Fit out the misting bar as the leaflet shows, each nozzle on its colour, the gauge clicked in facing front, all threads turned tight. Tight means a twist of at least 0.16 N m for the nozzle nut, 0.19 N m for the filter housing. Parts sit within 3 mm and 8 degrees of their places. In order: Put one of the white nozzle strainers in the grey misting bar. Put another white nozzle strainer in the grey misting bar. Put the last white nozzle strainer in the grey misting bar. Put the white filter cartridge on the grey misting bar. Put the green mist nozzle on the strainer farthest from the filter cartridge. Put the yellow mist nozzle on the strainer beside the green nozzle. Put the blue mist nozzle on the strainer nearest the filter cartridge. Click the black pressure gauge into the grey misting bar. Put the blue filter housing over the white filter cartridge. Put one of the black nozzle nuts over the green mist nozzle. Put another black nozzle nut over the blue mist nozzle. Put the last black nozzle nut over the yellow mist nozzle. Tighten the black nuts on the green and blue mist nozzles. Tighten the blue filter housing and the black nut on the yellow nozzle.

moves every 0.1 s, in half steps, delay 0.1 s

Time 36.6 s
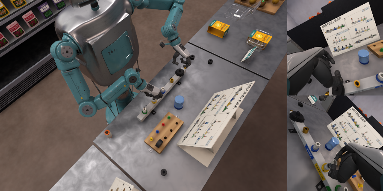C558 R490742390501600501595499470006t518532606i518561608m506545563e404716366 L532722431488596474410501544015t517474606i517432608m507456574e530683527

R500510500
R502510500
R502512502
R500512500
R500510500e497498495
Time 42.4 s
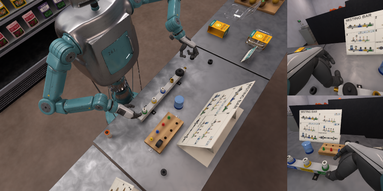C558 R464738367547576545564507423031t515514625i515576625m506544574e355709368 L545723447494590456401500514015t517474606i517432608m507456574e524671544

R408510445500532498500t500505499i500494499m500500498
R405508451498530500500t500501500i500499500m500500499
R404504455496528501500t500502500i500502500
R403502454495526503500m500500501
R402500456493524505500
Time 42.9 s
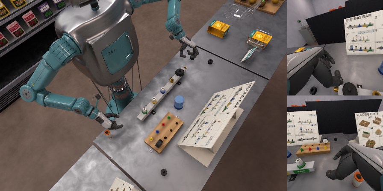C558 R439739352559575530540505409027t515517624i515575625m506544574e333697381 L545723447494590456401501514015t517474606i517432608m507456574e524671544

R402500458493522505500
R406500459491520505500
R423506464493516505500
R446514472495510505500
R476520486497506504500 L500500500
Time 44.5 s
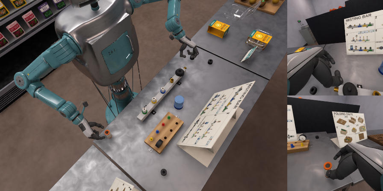C558 R418746341560579514522500402027t515517624i515576625m506544574e325691397 L545723447494590456401501514015t517474606i517432608m507456574e524671544

R516520503
R516520503
R513516504
R509512504
R504506501
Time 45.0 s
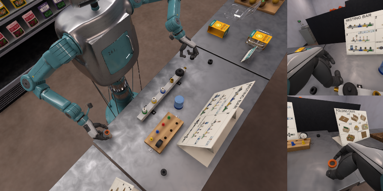C558 R422752342561578514522500402027t515517624i515576625m506544574e328697398 L545723447494590456401501514015t517474606i517432608m507456574e524671544

hold
hold
Rt500503500i500498500
Rt500505500i500495500
Rt500505500
Rt500505500i500496500
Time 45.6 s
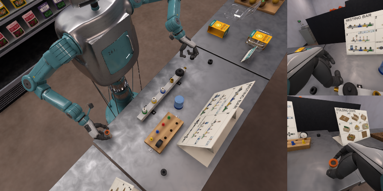C558 R423753342561578514522500402023t515520624i515573625m506544574e329698398 L545723447494590456401501514015t517474606i517432608m507456574e524671544

Rt500504500i500496500
Rt500504500i500496500
Rt500504500i500496500
Rt500505500i500496500
Rt499500500i500498500
Rt500503499i500496499
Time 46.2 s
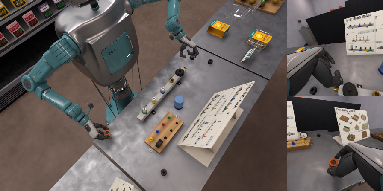C558 R423753342561578514522500402014t516526625i515568626m506544574e329698398 L545723447494590456401501514015t517474606i517432608m507456574e524671544

Rt500507498i501493498m500500497
Rt501510498i501492498
Ri501491498m500500497
Rm500500497
Rm500500497
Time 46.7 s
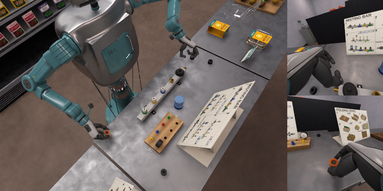C558 R423753342560578514522500402013t515527624i515567625m507544571e329698398 L545723447494590456401501514015t517474606i517432608m507456574e524671544

Rm500500497
hold
R500498500m500500497
R502488500e495492493
R504472501
R519454505507502495500m500500497
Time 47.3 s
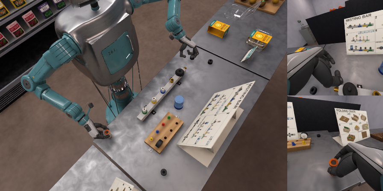C558 R423751342561578514522500402013t515527624i515566625m507544566e329697398 L545722447494590456401501514015t517474606i517432608m507456574e524671544

R538440513514502488500
R559440521519502485500
R574446527521500483500
R583456535523498484500
R586464540521496485500
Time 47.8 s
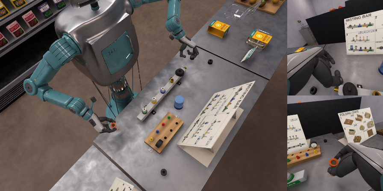C558 R437736348569568524521512403013t515527624i515566625m507544563e332700393 L545723447494590456401501514015t517474606i517432608m507456574e524671544

R590472542519494485500
R590476544519494485500e565550475
R590478544519492487500e569546478
R587478546516490489500e576544483
R587478550514488488500e577540487
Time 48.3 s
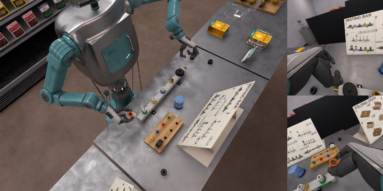C558 R462728360575554539529526408013t515527624i515566625m507544563e348714387 L545722447494590456401501514015t517474606i517432608m507456574e524671544

R586478554514488488500
R584476554512486490500
R582474555512484492500
R579472559510484492500
R578472563508482491500
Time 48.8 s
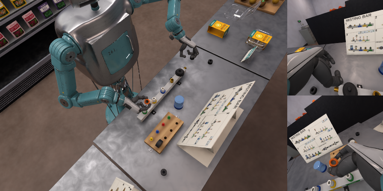C558 R484721375573541554543533416013t515527624i515566625m507544563e370723384 L545722447494590456401501514015t517474606i517432608m507456574e524671544

R576472564505482493500
R571472568505480493500
R569470571503478494500
R566470575501476494500e574492483
R561470580499476496500e569480457
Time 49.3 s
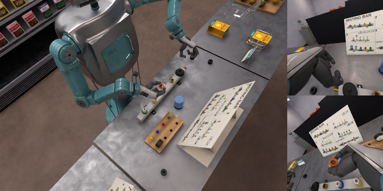C558 R504713394564534569560534427013t515527624i515566625m507544563e392726385 L545722447494590456401501514015t517474606i517432608m507456574e524671544

R554474583494476497500e567472453
R550478586490474498500e571466454
R547484592488472500500e577460457
R542496595482470501500e577462477
R538506596474470499500e577470503
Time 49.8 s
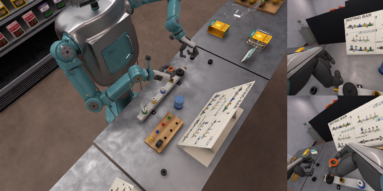C558 R517708418546540579576527442013t515527624i515566625m507544563e412718375 L545723447494590456401501514015t517474606i517432608m507456574e524671544

R536522592465470500500
R536540586457472502500
R540558570451478501500
R545568555451484499500e566458520
R546562539462490497500e562448505
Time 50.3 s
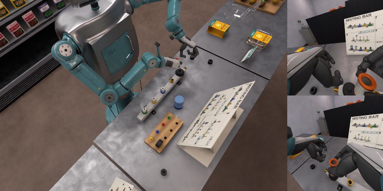C558 R527720440527568568589509455013t515527624i515566625m507544563e432711380 L545723447494590456401501514015t517474606i517432608m507456574e524671544

R541550523472494497500e552452503
R527538511486498498500e532470504
R511526504494500499500e513486498
R502512500
hold
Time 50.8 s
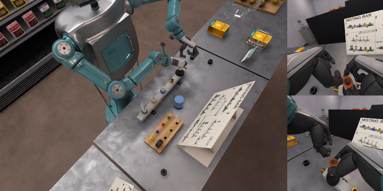C558 R534731444526579556591500458013t515527624i515566625m507544563e443701381 L545723447494590456401501514015t517474606i517432608m507456574e524671544

hold
R498502500500500502500
R498506500497502504500e507490497
R498508500497502504500e509486494
R500508498e507488493
R500510498e503492494
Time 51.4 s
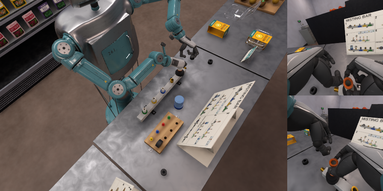C558 R534732444525580554591501457013t515527624i515566625m507544563e444699380 L545722447494590456401501514015t517474606i517432608m507456574e524671544

R500510500e503490494
R500510500e505490495
R500510500e505492495
R500508500e503496496
R500508500e500498498
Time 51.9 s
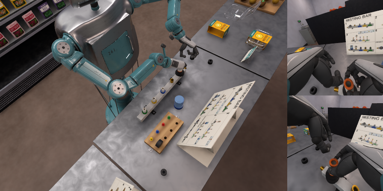C558 R534735444525580554591501457013t515527624i515566625m507544563e445697379 L545723447494590456401501514015t517474606i517432608m507456574e524671544

R500508500
R500506500
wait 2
Rt500507498i501494498m500501500
Rt500502500i500498500
R500502500t500499500i500501500m500499500
Rt500499500i500501500m500499500
Rt500498500i500502500
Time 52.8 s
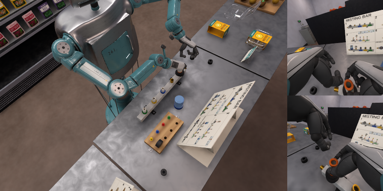C558 R534736444525580554591501457015t516526625i515567625m507545563e445697379 L545722447494590456401501514015t517474606i517432608m507456574e524671544

Rt500498500i500502500
Rt500494500i500505500m500500502
Rt500492500i500507500m500500506
Rm500499507
Rm500500506
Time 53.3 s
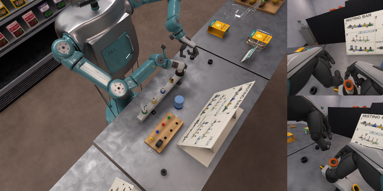C558 R534737444525580554590501457024t515519625i515574625m507543567e445697379 L545723447494590456401501514015t517474606i517432608m507456574e524671544

Rt500499500m500500505
R497492495
R494482487m499500503
R490474478e497484471
R487470469500502500500e495478460
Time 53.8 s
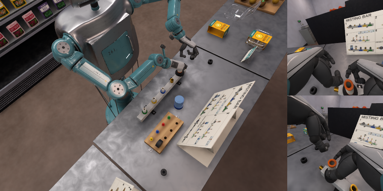C558 R533734442525580554591501457027t515517625i515576625m506543574e445697377 L545722447494590456401501514015t517474606i517432608m507456574e524671544

R481474450500506500500e482484452
R470484428502508500500e464494441
R465494412502512500500
R462500404500516500500
R460506404500518500500
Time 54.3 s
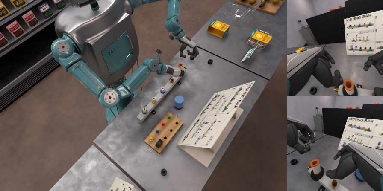C558 R526729425529580553587501450027t515517625i515576625m506543574e438694364 L545723447494590456401501514015t517474606i517432608m507456574e524671544

R462510404500520500500e436502448
R462514404500522500500e437500454
R463516402500522500500e434502460
R462520404500522500500e433504466
R464520404500522498500e434502470
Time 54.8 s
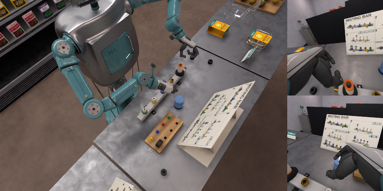C558 R516732398539580546576501435027t515517625i515576625m506543574e420695351 L545723447494590456401501514015t517474606i517432608m507456574e524671544

R466524405500522498500e437498475
R466528405500520500500
R468532405500518500500
R472536406500516500500
R480538419500514498500
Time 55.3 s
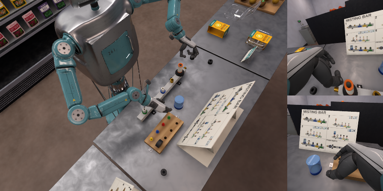C558 R507740372548579538562500422027t515517625i515576625m506543574e403695344 L545722447494590456401501514015t517474606i517432608m507456574e524671544

R488538441500510500500
R500534467500506500500e498504502
R509526494
R509516506
hold
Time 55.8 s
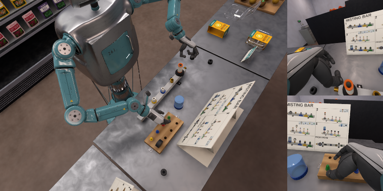C558 R506748362550579536558501418027t515517625i515576625m506543574e399696344 L545723447494590456401501514015t517474606i517432608m507456574e524671544

hold
R502502500t500501500
R508508503t500507500i500494500
R511514506t500511500i500489500
R515518509t500504499i500496499m500500499
R515522509t500501500i500499500m500501500
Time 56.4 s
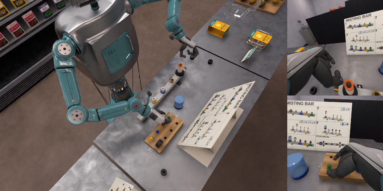C558 R508750363550579536557500418019t515523625i515571625m506543574e401698346 L545723447494590456401501514015t517474606i517432608m507456574e524671544

R513518508t500503500i500497500
R509514506t500503500i500496500
R506508503t500501500i500499500
Rt500501500i500499500
Rt500505499i500496499m500500499
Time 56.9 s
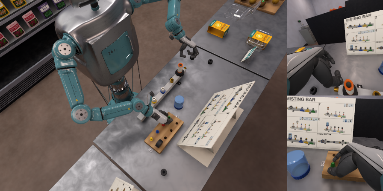C558 R511754365550579536557500418013t515527624i516567625m506544574e404700348 L545723447494590456401501514015t517474606i517432608m507456574e524671544

Rt500502500i500499500m500499500
Rt500502500i500499500
Rm500500501
Rt500504500i500497500
hold
Rt500504500i500496500
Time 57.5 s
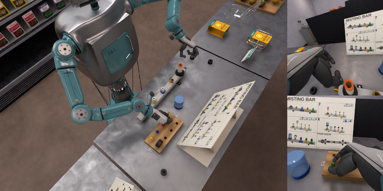C558 R511754365550579536557500418008t516531624i516565625m506543574e404700348 L545723447494590456401501514015t517474606i517432608m507456574e524671544

Rt500504500i500496500
Ri500496500
Rt499504500i500496500
Rt499504500i500496500
Rt500501499i500499499
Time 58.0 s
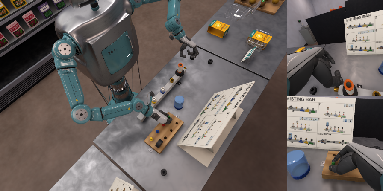C558 R511754365550579536557500418001t515536625i516560626m506544575e404700348 L545723447494590456401501514015t517474606i517432608m507456574e524671544

Rt501505498i501495498m500500498
Rt501509497i501492497m500500497
Rm500500497
Rm500500497
Ri501492498m500500497
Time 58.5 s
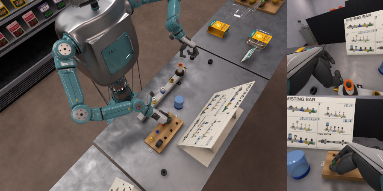C558 R511754365550579536557500418000t515537624i516558625m506544572e404700348 L545723447494590456401501514015t517474606i517432608m507456574e524671544

Rm500500497
Rm500500497
R500498500
R500492500m500500497
R500484500t501505498i501496498m500500497
R498478500t500503499i500498499
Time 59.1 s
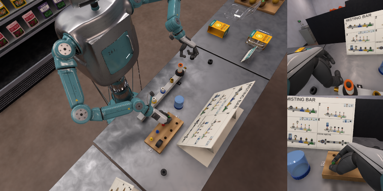C558 R511754365550579536557500418000t515537624i516558625m506544567e404700348 L545723447494590456401501514015t517474606i517432608m507456574e524671544

R496474501500498500500
R487468504m500500501
R477462506500496500500t501504499e481478480
R457452511500494500500e466470474
R440446516500492500500e450468473
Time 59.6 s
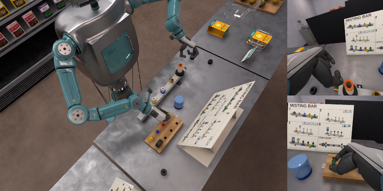C558 R508746365550579536559500419000t515536624i516559625m506544566e401697345 L545723447494590456401501514015t517474606i517432608m507456574e524671544

R427450520500492500500e437468475
R419456520500490500500t501505499i501495499
R413468521500488500500t501506498i501494498m500500499
R413480521500490500500t500507498i501492498m500500498
R425498519500492500500t501508497i501492497m500501497
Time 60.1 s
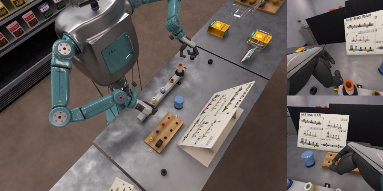C558 R488734370547579540565500424000t516537624i516559625m506544566e384688339 L545723447494590456401501514015t517474606i517432608m507456574e524671544

R442514516t501509497i501491497
R468522509t501507498i501493498
R487522502500498500500t501504499i501496499
R498514500500498502500t500503499i500497499m500499501
Rm500499502
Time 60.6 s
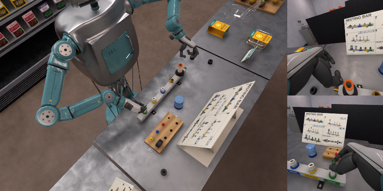C558 R475736374546579541568499426000t516537624i516558625m506545563e372686340 L545723447494590456401501514015t517474606i517432608m507456574e524671544

Rm500499503
hold
hold
R500504500
R500508500502502500500
